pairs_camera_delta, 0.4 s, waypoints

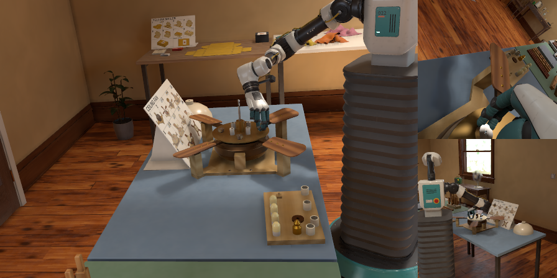R 205 -51 1742, 1 94 33, 33 31 -89, 15, tips 13 31 124, 24 60 126, 6 64 125, -10 40 61, -21 40 54. Base. Camera 1524, -9 -92 -38

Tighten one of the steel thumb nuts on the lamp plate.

position x=-1 y=+0 z=-1 rotation rx=+1.9 ry=+19.6 rz=+8.5 grip=-15 thumb thumb_x=+6 thumb_y=+29 thumb_z=-12 index index_x=-3 index_y=-16 index_z=-6 middle middle_x=-1 middle_y=-15 middle_z=-6 ring ring_x=+0 ring_y=+1 ring_z=-3 little little_x=+0 little_y=+0 little_z=-2 | base forward=+0 left=+0 turn_left=+0.0
